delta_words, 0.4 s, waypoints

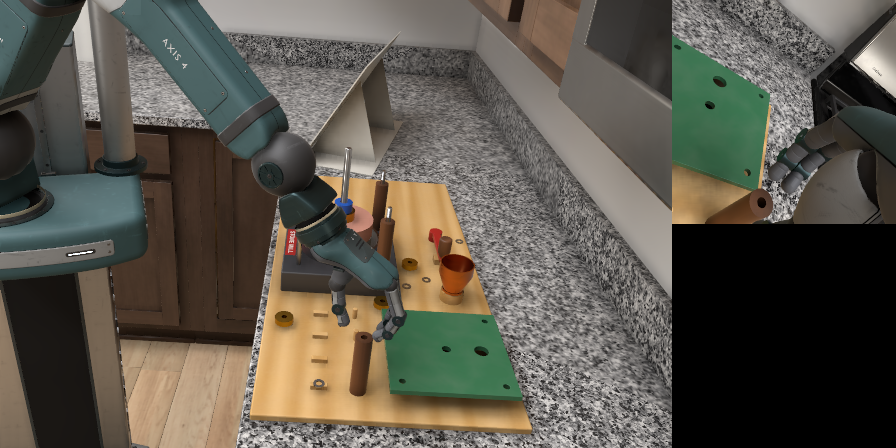R 73 512 657, 0 100 0, 93 0 -36, 35, tips 15 22 124, 23 72 125, 7 72 126. Base. Camera 1556, 4 49 87, 100 -8 0

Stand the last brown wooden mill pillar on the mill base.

R right 5 down 28 near 2 tipaway 0 open 1t500500500i500500500m500500500 B500500500
